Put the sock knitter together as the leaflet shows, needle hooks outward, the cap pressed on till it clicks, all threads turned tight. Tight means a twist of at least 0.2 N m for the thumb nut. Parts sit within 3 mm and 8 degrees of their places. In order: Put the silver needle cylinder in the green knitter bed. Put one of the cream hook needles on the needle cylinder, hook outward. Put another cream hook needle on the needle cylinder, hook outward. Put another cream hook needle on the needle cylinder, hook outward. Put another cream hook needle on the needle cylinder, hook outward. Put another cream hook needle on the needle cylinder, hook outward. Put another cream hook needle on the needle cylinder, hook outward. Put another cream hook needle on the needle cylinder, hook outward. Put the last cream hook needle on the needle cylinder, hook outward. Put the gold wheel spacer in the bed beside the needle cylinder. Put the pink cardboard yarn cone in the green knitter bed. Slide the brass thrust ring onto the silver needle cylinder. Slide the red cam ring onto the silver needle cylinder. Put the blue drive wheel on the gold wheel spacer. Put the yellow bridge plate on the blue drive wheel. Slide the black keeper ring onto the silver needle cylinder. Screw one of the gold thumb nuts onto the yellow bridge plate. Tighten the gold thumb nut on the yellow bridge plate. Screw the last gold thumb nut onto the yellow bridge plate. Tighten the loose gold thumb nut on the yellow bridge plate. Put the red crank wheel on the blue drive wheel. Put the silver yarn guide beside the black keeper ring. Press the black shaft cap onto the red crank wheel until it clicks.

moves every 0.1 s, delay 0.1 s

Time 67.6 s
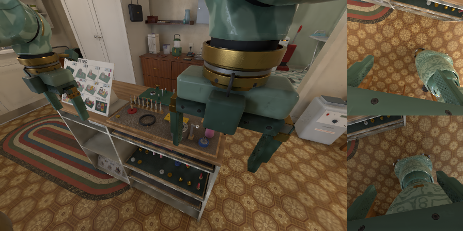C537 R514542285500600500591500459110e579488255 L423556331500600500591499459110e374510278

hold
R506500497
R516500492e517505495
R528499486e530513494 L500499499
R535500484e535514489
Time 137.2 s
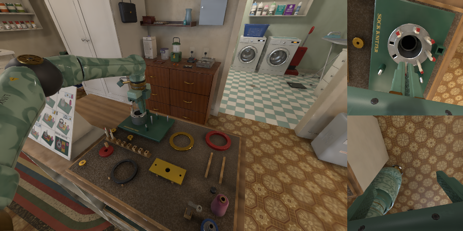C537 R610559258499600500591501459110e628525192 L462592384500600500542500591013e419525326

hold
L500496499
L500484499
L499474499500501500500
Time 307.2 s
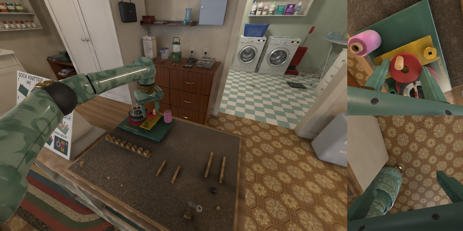C537 R610559258499600500591501459110e628524191 L472593379500600501413501451054e421540327

L500503499
L500507499
L500508500
L500506500
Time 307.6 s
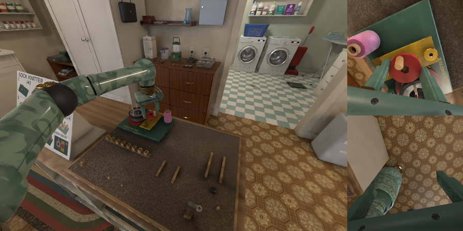C537 R610559258499600500591501459110e628524191 L472595379500600501413501451054e421541327

L500503499
hold
hold
hold
L500500500499500506500
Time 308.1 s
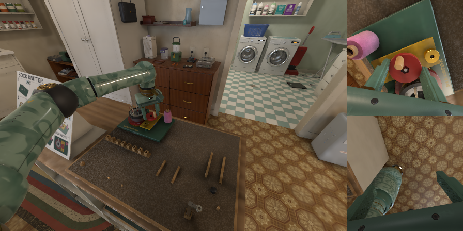C537 R610559258499600500591501459110e628524191 L472596379500600501413501451054e421542327

L501501500498500511500
L502501500499500509500
L501501500
L499501500
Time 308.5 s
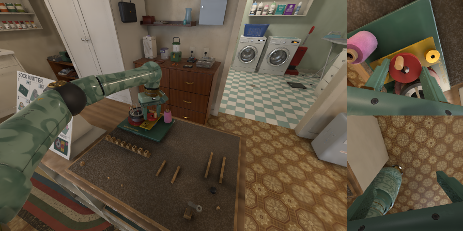C537 R610559258499600500591501459110e628524191 L473597379488599499413489451054e427541329

hold
L498501499
hold
L498501499500500498500
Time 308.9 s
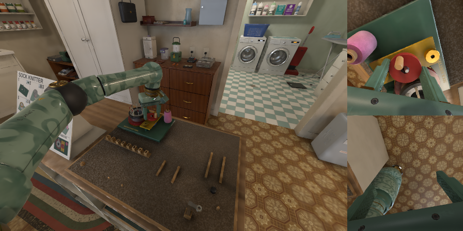C537 R610559258499600500591501459110e628524191 L473597379489599499413490451054e426541329

L497501499501500496500
L498501499501500495500
L499501500500500495500
L500500500500500495500
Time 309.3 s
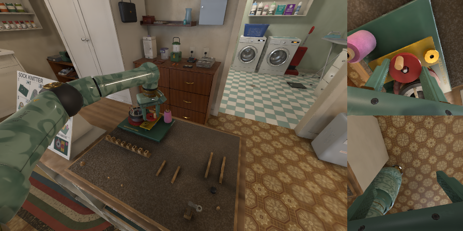C537 R610559258499600500591501459110e628524191 L472598379495600500413496451054e423542328

L500500500501500495500
L500500500
L501500499
L501501499
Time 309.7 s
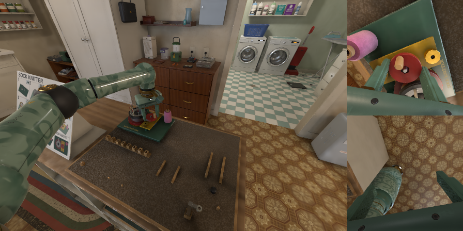C537 R610559258499600500591501459110e628524191 L472598379500600501413501451054e421543327

hold
hold
hold
L500502500
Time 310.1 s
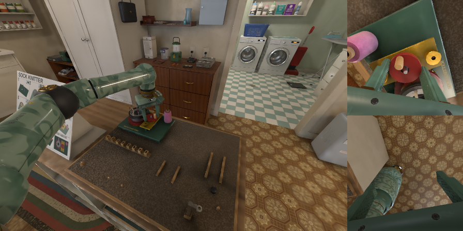C537 R610559258499600500591501459110e628524191 L472598379500600501413501451054e421543327

L499506500
hold
L500500499
L500500499
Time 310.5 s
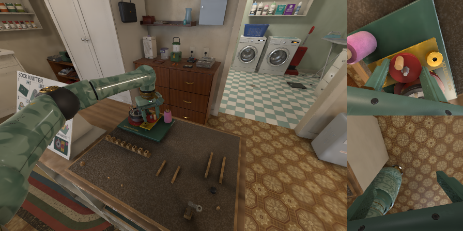C537 R610559258499600500591501459110e628524191 L472600379500600501413501452054e421544327

hold
hold
hold
L500500500500500500510
L500500500500500500506
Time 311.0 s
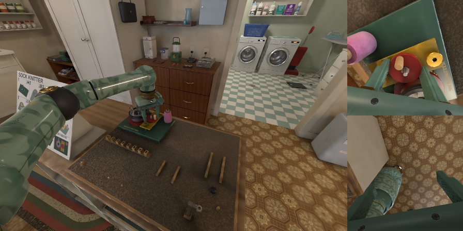C537 R610559258499600500591501459110e628524191 L472600379500600501413501451057e421544327

hold
hold
L500495499
L500487499
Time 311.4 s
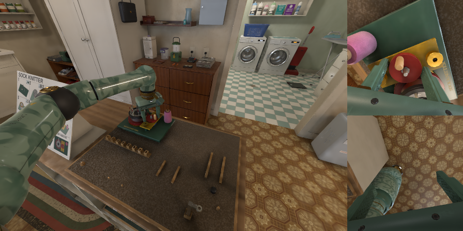C537 R610559258499600500591501459110e628524191 L472600379500600501413501451060e421544327

L500479499
L499474499
L500471499
L500472498
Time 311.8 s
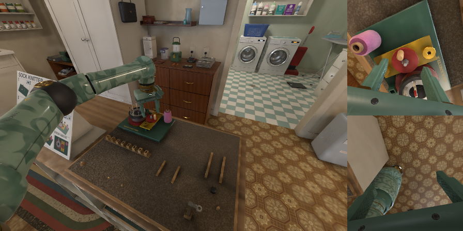C537 R610559258499600500591501459110e628524191 L472589379500600501413501451060e420539327

L502479494500499500500
L505489486500497500500
L509497475500495501464
L514500464500493502500
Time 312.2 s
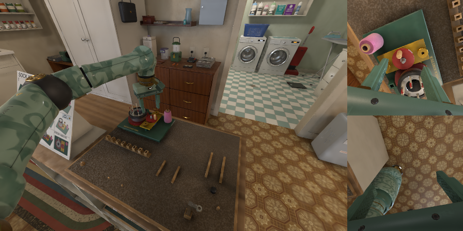C537 R610559258499600500591501459110e628524191 L475583372500600501415500448046e418535326

L517501456501492502500e493490497
L519502452501491502500
L519502450500490502500
L520502449500490502500
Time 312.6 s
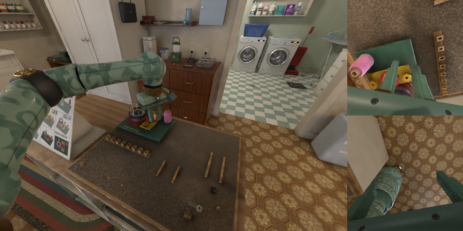C537 R610559258499600500591501459110e628524191 L482584355496600503422499438024e416532326

L520502449501490502500
L520502449501490502500
L520502449501490502500
L520502450501491502500
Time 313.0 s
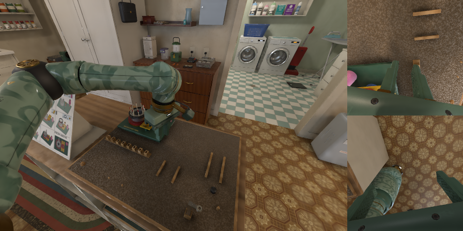C537 R610559258499600500591501459110e628524191 L491585329492600505434498425024e423526327

L520502449501491502500
L520502448501490502500
L520502448501490502500
L521502449501490501500
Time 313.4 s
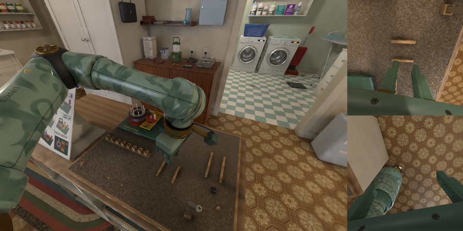C537 R610559258499600500591501459110e628524191 L498586310489599506444498417024e434521328

L520502451501491501500
L518502453501491501500
L515503461501493501500
L511504472501495501500
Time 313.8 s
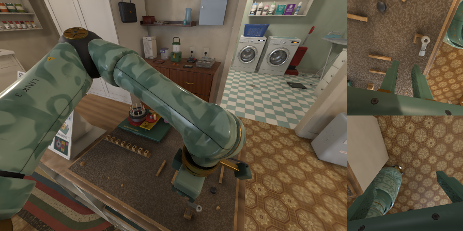C537 R610559258499600500591501459110e628524191 L507588287485599507457499410024e458512323

L507503484500497500500
L503502493
hold
hold
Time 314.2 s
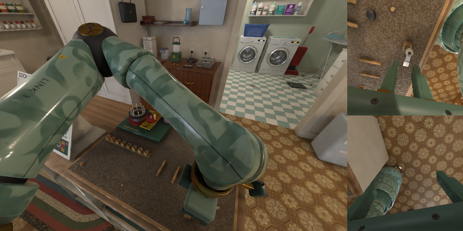C537 R610559258499600500591501459110e628524191 L508589283484599506459499409024e463511322

hold
L500506499
L499513499
L499515500
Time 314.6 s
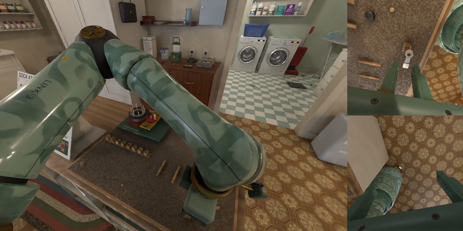C537 R610559258499600500591501459110e628524191 L508591283484599506459499409024e463512322

L500513500
L500508499
hold
hold
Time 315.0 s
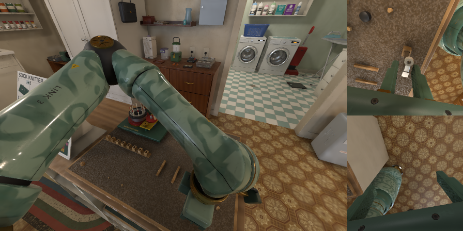C537 R610559258499600500591501459110e628524191 L508595283484599506459499409024e465516323

L500499500500501500475
hold
hold
hold
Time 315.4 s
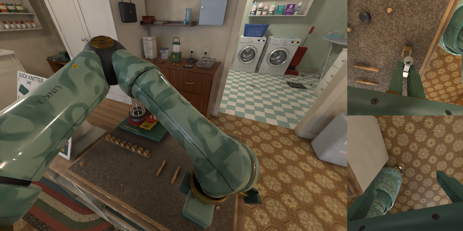C537 R610559258499600500591501459110e628524191 L508595283484599506458499409009e465516323

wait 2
L499489499
L499479501
L496480508500503500500
L493485516499506500500
